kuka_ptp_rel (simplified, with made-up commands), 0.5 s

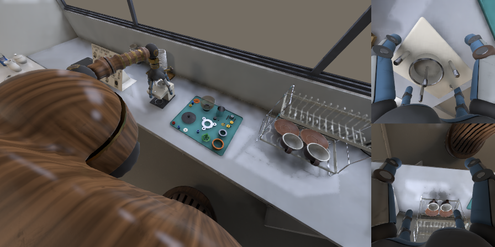R joints 102 97 -63 135 115 -104 -15, 365 -468 1303, 0 0 -100, 61 79 0, 195, tips 0 -110 179, 109 0 179, 0 109 179, -109 0 179. L joints 78 82 -94 83 83 -84 98, 628 669 1005, 1 0 -100, 5 -100 0, 195, tips 0 109 179, 110 0 179, 0 -110 179, -110 1 179. Torso joints 421. Base. Camera 93 42 1654, 47 33 -82, 57 -82 0

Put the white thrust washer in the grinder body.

R: PTP_REL {A1 0.03, A2 0.03, A3 0.08, A4 -0.05, A5 0.08, A6 -0.04, A7 -0.04}
L: PTP_REL {A1 0.66, A2 1.99, A3 1.71, A4 1.65, A5 1.68, A6 -2.07, A7 0.65}
